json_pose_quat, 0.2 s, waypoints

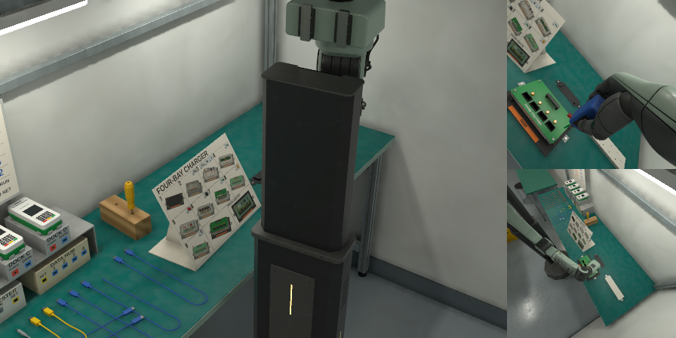R 662 292 253, 1 -1 -100, -19 98 -1, 35, tips 26 28 149, 30 84 150, 8 81 149, -14 52 67. Base. Camera -1446 -547 1428, 75 39 -53, 47 -88 0
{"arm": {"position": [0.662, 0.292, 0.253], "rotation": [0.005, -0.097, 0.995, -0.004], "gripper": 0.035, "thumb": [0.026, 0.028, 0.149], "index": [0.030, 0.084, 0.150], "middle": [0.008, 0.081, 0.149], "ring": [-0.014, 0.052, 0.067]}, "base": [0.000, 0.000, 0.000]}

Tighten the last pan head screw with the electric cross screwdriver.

{"arm": {"position": [0.666, 0.317, 0.253], "rotation": [0.008, 0.041, 0.999, 0.001], "gripper": 0.020, "thumb": [0.025, 0.068, 0.134], "index": [0.028, 0.060, 0.143], "middle": [0.007, 0.065, 0.142]}}
